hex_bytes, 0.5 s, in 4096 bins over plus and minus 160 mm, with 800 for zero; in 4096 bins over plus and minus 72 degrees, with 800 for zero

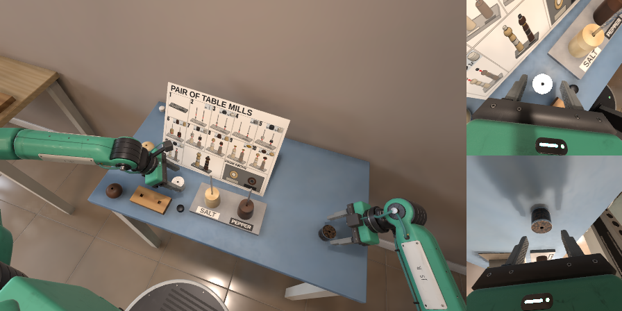R 345 735 206, -50 86 4, -8 0 -100, 66. L -165 734 375, 49 86 9, 19 -1 -98, 67. Base. Camera 806, 4 84 54, 100 -4 0

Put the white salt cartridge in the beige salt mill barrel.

8008008008008008006587517F5931800800800650800800800
